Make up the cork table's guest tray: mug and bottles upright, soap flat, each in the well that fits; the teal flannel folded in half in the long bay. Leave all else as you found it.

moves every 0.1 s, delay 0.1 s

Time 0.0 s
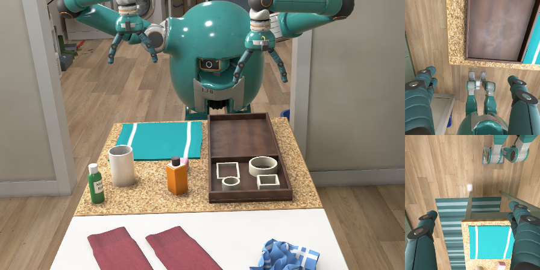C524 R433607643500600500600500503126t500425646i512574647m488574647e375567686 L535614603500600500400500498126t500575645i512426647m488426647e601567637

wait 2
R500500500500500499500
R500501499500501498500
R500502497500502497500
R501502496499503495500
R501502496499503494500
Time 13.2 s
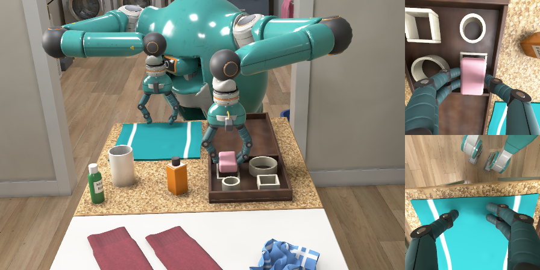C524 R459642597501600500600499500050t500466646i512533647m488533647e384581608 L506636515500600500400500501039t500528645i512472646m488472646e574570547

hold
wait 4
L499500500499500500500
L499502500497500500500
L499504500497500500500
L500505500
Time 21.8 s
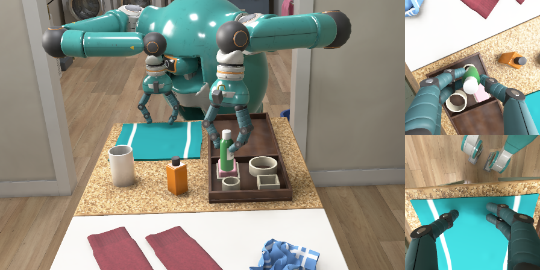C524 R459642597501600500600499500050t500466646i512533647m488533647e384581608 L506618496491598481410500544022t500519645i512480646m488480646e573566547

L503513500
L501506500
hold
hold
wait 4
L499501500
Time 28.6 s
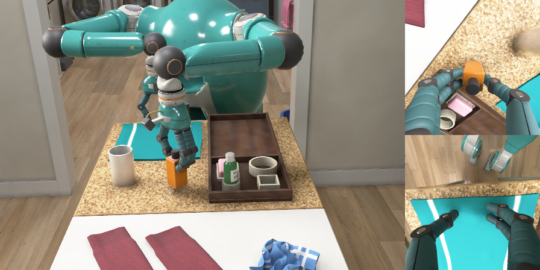C524 R459642597501600500600499500050t500466646i512533647m488533647e384581608 L476626499499600500435500576031t500525645i512477646m488477646e542574534

L518455499500486500500
L529461498500483500500
L538469498500482500500
L545480497500482499500e530488511
L548489497500483499500e534490514
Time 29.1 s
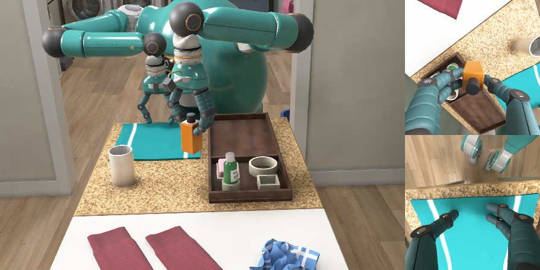C524 R459642597501600500600499500050t500466646i512533647m488533647e384581608 L488605498499600499418500558031t500525645i512477646m488477646e550565537

L550497497501483500500
L550503497501483500500
L548511497500482500500
L546517497500482500500
L538526498500483499500
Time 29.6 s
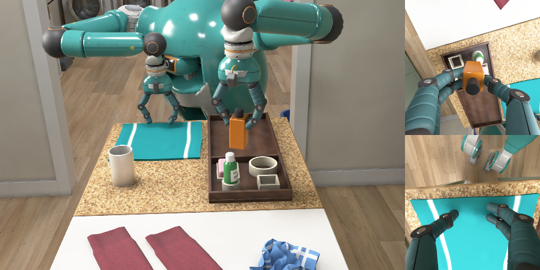C524 R459642597501600500600499500050t500466646i512533647m488533647e384581608 L515604496499600500404499528031t500525645i512477646m488477646e569562545

L528532498500485499500
L517532499500488500500
L509527499500491500500
L504520500500495500500
L501513500
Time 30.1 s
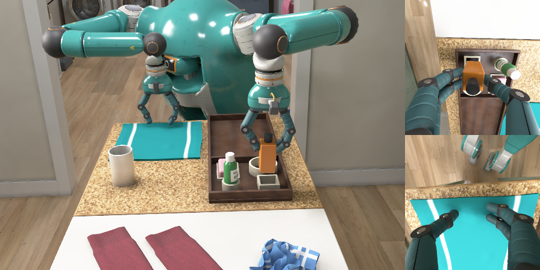C524 R459642597501600500600499500050t500466646i512533647m488533647e384581608 L529620495500600500400500502031t500525645i512477646m488477646e579565551

L500506500
hold
hold
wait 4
L499500500
L499502500499500499500
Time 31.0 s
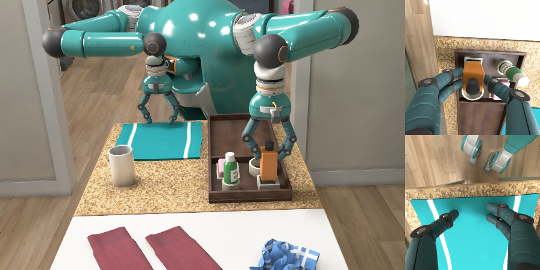C524 R459642597501600500600499500050t500466646i512533647m488533647e384581608 L529623495500600500400500501031t500525645i512477646m488477646e579565551

L500504500499500498500
L500505500
L500506500
L500506500
L500505501
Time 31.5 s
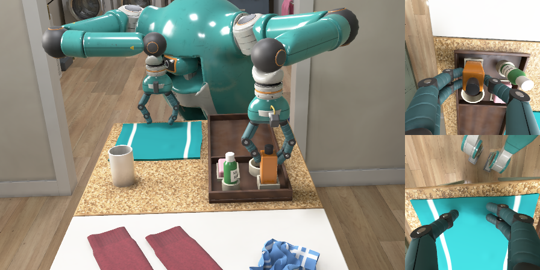C524 R459642597501600500600499500050t500466646i512533647m488533647e384581608 L529626495501600499400501501031t500525645i512477646m488477646e579566551

L500505501
L500505500
L500505500
L500506500
L500506500
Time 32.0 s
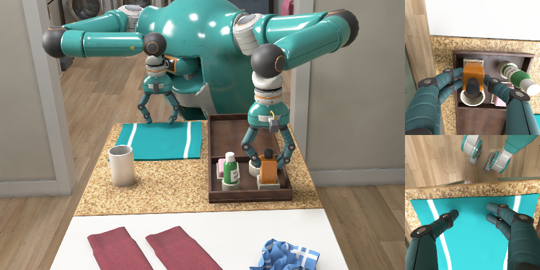C524 R459642597501600500600499500050t500466646i512533647m488533647e384581608 L529629495501600499400501501031t500525645i512477646m488477646e579567551

L500505500
hold
hold
Lt500489497
Lt500495499i500505499m500504499
L500499500t500501500i500499500m500499500
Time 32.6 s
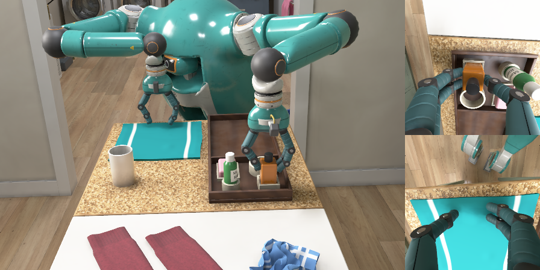C524 R459642597501600500600499500050t500466646i512533647m488533647e384581608 L529631495501600499400501501031t500525645i512477646m488477646e579567550

Lt500501500i500498500m500498500
L500498500t500502500i500497500m500497500
L500492500t500503500i500496500m500496500
L499485500t500509500i500490500m500491500
L494474501t500517500i500483500m500483500
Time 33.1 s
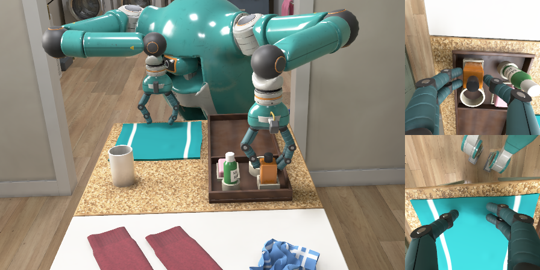C524 R459642597501600500600499500050t500466646i512533647m488533647e384581608 L529628495501600499400501501039t500529645i512473647m488473646e579567551

L485467503t500517500i500481500m500481500
L470472506500501500500t500512500e484494490
L456483508
L450491508500501500500m500497500
L448497509
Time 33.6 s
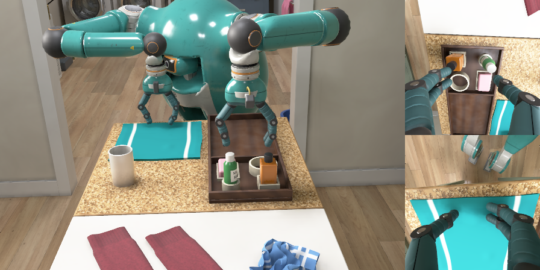C524 R459642597501600500600499500050t500466646i512533647m488533647e384581608 L514615498501600499400501502076t500547645i512454647m488454646e573564547

L448499509500501501500
L448500509
L449500509500501500500
L448500509500501500500
L448501509500501501500e459500490
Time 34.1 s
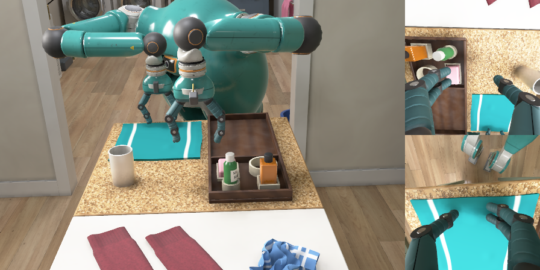C524 R459642597501600500600499500050t500466646i512533647m488533647e384581608 L485615504501600499400501504077t500548645i512453647m488453646e554567538

L448501509500501501500e458498493
L449502509500501501500
L448504509
L451505509500501501500
L455507509
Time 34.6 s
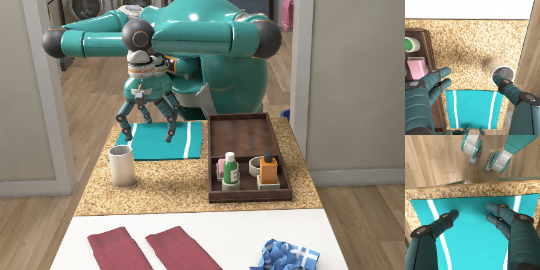C524 R459642597501600500600499500050t500466646i512533647m488533647e384581608 L457616509500600499400500505077t500548645i512453647m488453646e529567534

L462509507500501500500
L471510505
L483510503
L492509501
L497506500
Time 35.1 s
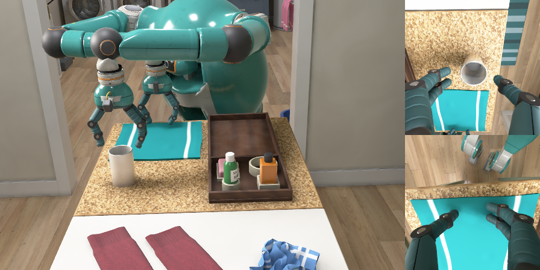C524 R459642597501600500600499500050t500466646i512533647m488533647e384581608 L441621513500600499400500506077t500548645i512453647m488453646e512570536

hold
hold
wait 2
L501505501t500495500i500505500m500505500
L501512502
L501519501t500495500i500505500m500505500
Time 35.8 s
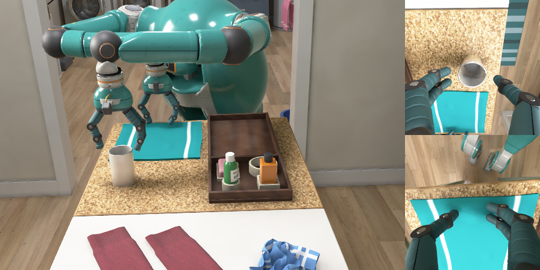C524 R459642597501600500600499500050t500466646i512533647m488533647e384581608 L441622513500600499400500506076t500547645i512454647m488454646e512571536

L501522500t500495500i500505500m500505500
L500518500500500501500t500495500i500505500m500505500
L500511501t500495500i500505500m500505500
L500505500t500495500i500505500m500505500
Lt500495500i500505500m500505500
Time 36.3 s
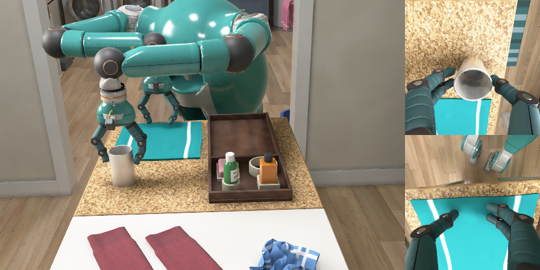C524 R459642597501600500600499500050t500466646i512533647m488533647e384581608 L441632513499600499400499506060t500539645i512461647m488462646e513576535

Lt500501500i500505500m500505500
Lt500502500i500505500m500505500
Lt500496500i500502500m500502500
Lt500489498i500504499m500504499
Lt500484497i500507499m500507499
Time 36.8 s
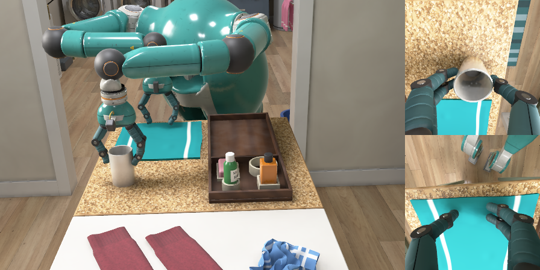C524 R459642597501600500600499500050t500466646i512533647m488533647e384581608 L441632513499600499400499506054t500538645i512466647m488467647e513576535

Lt500485497i500509498m500508498
L500499500i500511498m500510498
L500493500m500511498
L502485501
L511477501
